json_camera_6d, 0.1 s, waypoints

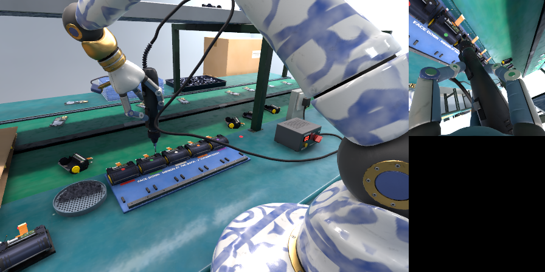R -153 -79 625, 38 61 70, 40 -79 47, 37, tips 0 -32 145, 19 13 148, -22 11 149. Base. Camera 399, 3 -90 -44
{"arm": {"position": [-0.153, -0.079, 0.625], "rotation": [-0.832, -0.104, 0.544, 0.405, -0.785, 0.469], "gripper": 0.037, "thumb": [0.000, -0.032, 0.145], "index": [0.019, 0.013, 0.148], "middle": [-0.022, 0.011, 0.149]}, "base": [0.000, 0.000, 0.000]}

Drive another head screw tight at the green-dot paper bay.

{"arm": {"position": [-0.154, -0.078, 0.625], "rotation": [-0.838, -0.096, 0.537, 0.392, -0.790, 0.471], "gripper": 0.023, "thumb": [0.000, -0.023, 0.142], "index": [0.003, 0.006, 0.141], "middle": [-0.003, 0.005, 0.140]}, "base": [0.001, 0.000, 0.000]}
